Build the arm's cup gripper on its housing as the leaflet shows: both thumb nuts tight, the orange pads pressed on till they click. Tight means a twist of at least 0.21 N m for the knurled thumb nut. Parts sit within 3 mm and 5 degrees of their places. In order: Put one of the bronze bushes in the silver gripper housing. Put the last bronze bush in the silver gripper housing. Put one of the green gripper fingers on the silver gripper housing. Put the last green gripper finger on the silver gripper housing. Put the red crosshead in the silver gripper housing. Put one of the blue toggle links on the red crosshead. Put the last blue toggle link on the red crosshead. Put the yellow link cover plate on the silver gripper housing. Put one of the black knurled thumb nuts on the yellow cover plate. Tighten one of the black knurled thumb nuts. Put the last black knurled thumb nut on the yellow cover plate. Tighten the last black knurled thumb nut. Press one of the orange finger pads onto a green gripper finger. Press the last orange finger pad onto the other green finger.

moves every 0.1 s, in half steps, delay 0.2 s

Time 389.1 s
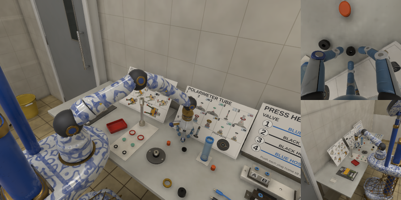C535 R556702442500600500529500596044t500470646i526515647m474515647e488598427

R501508498
hold
hold
R500500500
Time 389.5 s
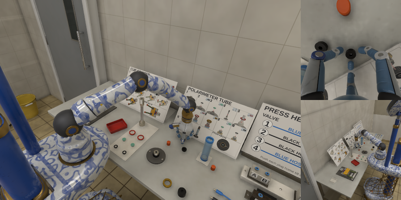C535 R556705442500600500530500596044t500470646i526515647m474515647e489599427

hold
Rt500502500i497498500m503499500
R500500500t500508500i492496500m508496500
R500502500t500509500i492496500
Rt500504499i494497498m506496498
R500502500t500501500i498499499m502499499
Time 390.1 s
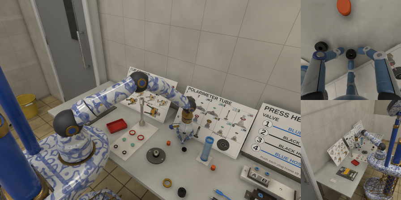C535 R556705442500600500530500596032t500476646i520512647m479512647e489600427

Rt500504500i497498500m503498500
Rt500505499i494496498m506496498
Rt500501501i500500501m500500501
Rt500502499i497498499m503498499
